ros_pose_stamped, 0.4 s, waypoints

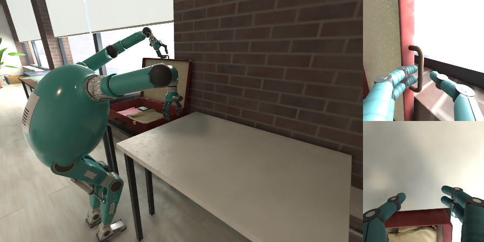R 411 -349 179, 0 0 -100, -100 -1 0, 69, tips 0 -44 146, 12 43 146, -12 42 146. L 766 113 504, 74 2 -67, 67 2 74, 24, tips 0 21 146, 12 -20 146, -12 -20 147. Base. Camera -260 -1086 552, 66 65 -38, 70 -71 0
right_pose: {position: {x: 0.4114, y: -0.3486, z: 0.1788}, orientation: {x: 0.710, y: -0.705, z: 0.001, w: 0.002}}
right_gripper: {position: 0.0693}
right_thumb: {thumb_x: 0.0000, thumb_y: -0.0437, thumb_z: 0.1456}
right_index: {index_x: 0.0115, index_y: 0.0430, index_z: 0.1464}
right_middle: {middle_x: -0.0115, middle_y: 0.0424, middle_z: 0.1464}
left_pose: {position: {x: 0.7655, y: 0.1133, z: 0.5042}, orientation: {x: 0.635, y: 0.657, z: 0.291, w: 0.283}}
left_gripper: {position: 0.0236}
left_thumb: {thumb_x: 0.0000, thumb_y: 0.0210, thumb_z: 0.1455}
left_index: {index_x: 0.0115, index_y: -0.0197, index_z: 0.1464}
left_middle: {middle_x: -0.0115, middle_y: -0.0197, middle_z: 0.1466}
base: {forward: 0.0000, left: 0.0000, turn_left: 0.000}

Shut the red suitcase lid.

right_pose: {position: {x: 0.4113, y: -0.3486, z: 0.1789}, orientation: {x: 0.710, y: -0.705, z: -0.002, w: 0.000}}
right_gripper: {position: 0.0699}
right_thumb: {thumb_x: 0.0000, thumb_y: -0.0445, thumb_z: 0.1455}
right_index: {index_x: 0.0115, index_y: 0.0427, index_z: 0.1466}
right_middle: {middle_x: -0.0115, middle_y: 0.0428, middle_z: 0.1464}
left_pose: {position: {x: 0.7755, y: 0.1134, z: 0.5047}, orientation: {x: 0.634, y: 0.655, z: 0.296, w: 0.286}}
left_gripper: {position: 0.0238}
left_thumb: {thumb_x: 0.0000, thumb_y: 0.0209, thumb_z: 0.1451}
left_index: {index_x: 0.0115, index_y: -0.0201, index_z: 0.1465}
left_middle: {middle_x: -0.0115, middle_y: -0.0200, middle_z: 0.1467}
base: {forward: -0.0004, left: -0.0003, turn_left: 0.000}
